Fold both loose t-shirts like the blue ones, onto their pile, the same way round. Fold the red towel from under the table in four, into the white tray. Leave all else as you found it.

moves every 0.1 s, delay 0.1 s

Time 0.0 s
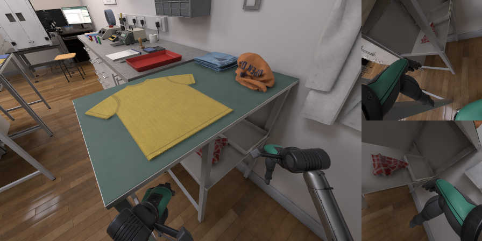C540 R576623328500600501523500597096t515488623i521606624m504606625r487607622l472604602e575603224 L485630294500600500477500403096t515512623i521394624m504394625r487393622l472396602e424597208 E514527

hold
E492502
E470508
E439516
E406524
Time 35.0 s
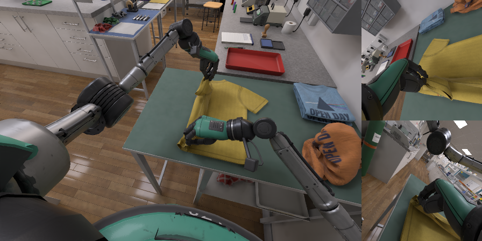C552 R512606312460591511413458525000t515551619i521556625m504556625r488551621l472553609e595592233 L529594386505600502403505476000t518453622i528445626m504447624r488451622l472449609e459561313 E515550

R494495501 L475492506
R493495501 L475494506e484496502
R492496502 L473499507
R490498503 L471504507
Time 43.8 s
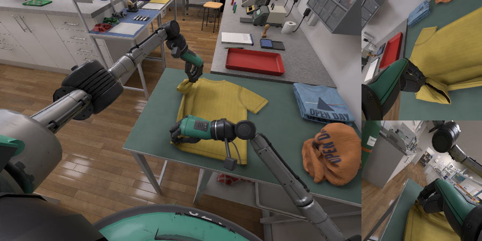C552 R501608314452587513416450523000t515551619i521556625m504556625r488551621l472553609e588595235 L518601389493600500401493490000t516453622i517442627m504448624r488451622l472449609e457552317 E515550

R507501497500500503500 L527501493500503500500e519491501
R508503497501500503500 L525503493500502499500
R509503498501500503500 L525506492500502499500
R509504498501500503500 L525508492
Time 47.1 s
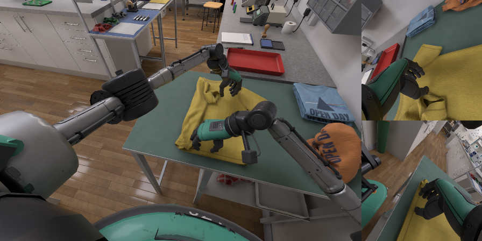C552 R524610308500600500404500529034t515522625i521571626m504571626r488571621l473573609e600585242 L555610376500600500402500478034t515478624i521429625m504429626r488428622l472427609e474554313 E515550

R506488498500504500500 L503488496500494500500
R506488498500504500500 L502487496500494500500
R507488498500504500500 L503487496500495500500
R507488498500505500500 L503488496500495500500
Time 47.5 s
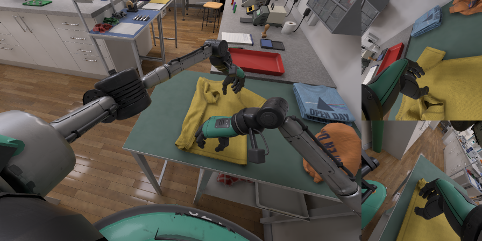C552 R527606308500600500406500535034t515522625i521571626m504571626r488571621l473573609e602584242 L557605375500600500404500471034t515478624i521429625m504429626r488428622l472427609e471555314 E515550

R506489498500505500500 L503489496500495500500
R504493499 L501493497500496500500
hold
L500499500500500500500
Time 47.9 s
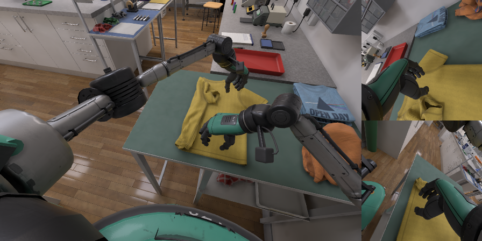C552 R530602307500600500408500540034t515522625i521571626m504571626r488571621l473573609e604583241 L558600373500600500407500464034t515478624i521429625m504429626r488428622l472427609e469554315 E515550

hold
hold
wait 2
L500499500
hold
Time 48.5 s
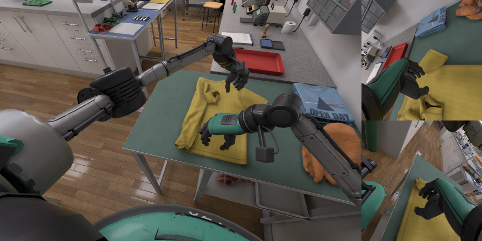C552 R530602307500600500408500540034t515522625i521571626m504571626r488571621l473573609e604583241 L558600373500600500407500464034t515478624i521429625m504429626r488428622l472427609e469554315 E515550

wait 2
R510497507500507500500t500499500i500501500m500502500r500501500l500501500 L484495493
R521494513500514500500 L469491486e456507506
R525493515500516500500l500501500 L462490483
R524493515500516500500 L462490482
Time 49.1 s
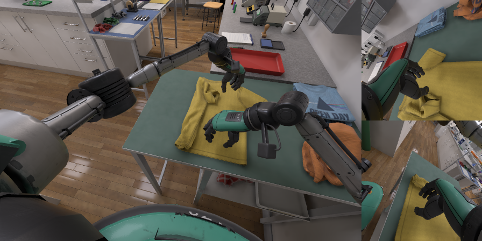C552 R534600310499600500413500549035t515522625i521572626m504572626r488572621l473574609e605582239 L551598370500600501407500464034t515478624i521429625m504428626r488428622l472427609e459556316 E515550

R525493515500516499500 L463490482
R526493515500516499500 L464490483
R525493516500516500500 L464490483
R524493516500516500500 L463490483
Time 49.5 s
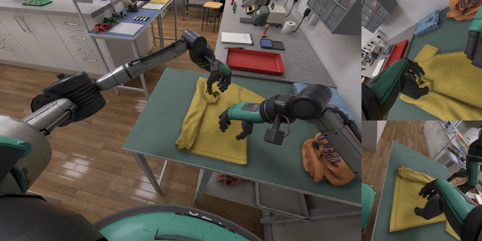C552 R547597318500600500430500571036t515521625i521572626m504573626r488572621l473574609e609580237 L534593362500600501407501464034t515478624i521429625m504428626r488428622l472427609e436558314 E515550

R525493515500516499500 L463489482
R522493517500516499500 L465490481
R508497527500515500500 L471496476499503501500e467495488
R492501538501515500500 L478502470499506501500
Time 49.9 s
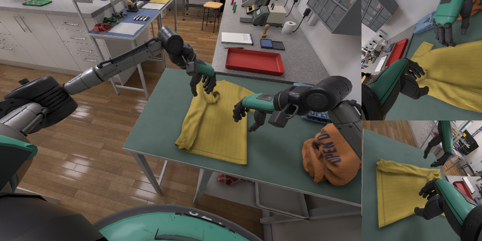C552 R556595324500600499447500585036t515521625i521572626m504573626r488572621l473574609e610578238 L520589355500600501407501464034t515478624i521429625m504428626r488428622l472427609e424557310 E515550

R485504543501515499500 L481505467499507500500
R483503544500515499500 L481505467499507500500
R483503544500515500500 L482504466499507500500
R483503544501515500500 L482504466499507500500
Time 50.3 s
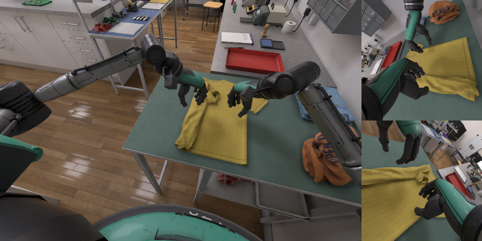C552 R551595342500600499467501594036t515521625i521572626m504573626r488572621l473574609e600580252 L511591341500600501404500473034t515478624i521429625m504428626r488428622l472427609e411556304 E515550

R484503543501515499500 L482504466500507500500
R484503543501515499500 L482504467500507500500
R483503544502515499500 L482505467499507501500
R483504542502514499500 L484504469499507500500
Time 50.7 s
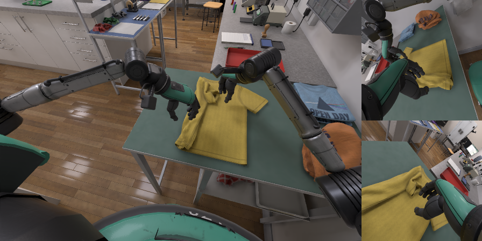C552 R545597361499600499490501599036t515521625i521572626m504573626r488572621l473574609e587577267 L503592327500600501401500483034t515478624i521429625m504428626r488428622l472427609e401554296 E515550

R484508532501512500500 L490502481
R485513522501509500500
R486515517501508499500
R487514515501507499500 L501500500
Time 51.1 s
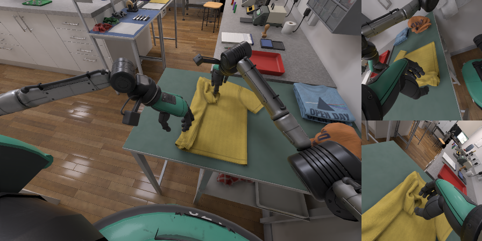C552 R538601375499600499508501600036t515521625i521572626m504573626r488572621l473574609e574572277 L499594318500600501401500489034t515478624i521429625m504428626r488428622l472427609e396551291 E515550

R492509509501504500500
hold
hold
hold
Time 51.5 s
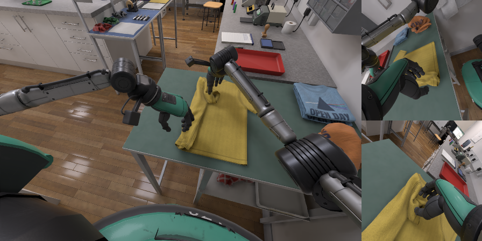C552 R535605379500600500515500599036t515521625i521572626m504573626r488572621l473574609e568571279 L499594318500600500401500489034t515478624i521429625m504428626r488428622l472427609e396551291 E515550

R500506500
R499512501
R499515500
R500514499
